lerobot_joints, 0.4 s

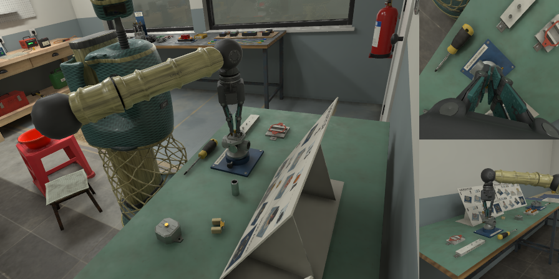R joints 117 52 78 108 -72 -95 -60, 687 -244 132, 0 0 -100, 91 42 0, 8. Torso joints 466. Camera 1047 -978 574, -46 73 -51, 88 46 -13
{"j1.pos": 117.0, "j2.pos": 52.5, "j3.pos": 78.4, "j4.pos": 107.8, "j5.pos": -71.5, "j6.pos": -94.6, "j7.pos": -60.5, "grip.pos": 7, "t1.pos": 465.9}

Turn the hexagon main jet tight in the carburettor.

{"j1.pos": 116.9, "j2.pos": 52.4, "j3.pos": 78.4, "j4.pos": 107.7, "j5.pos": -71.5, "j6.pos": -94.6, "j7.pos": -60.4, "grip.pos": 16, "t1.pos": 466.0}
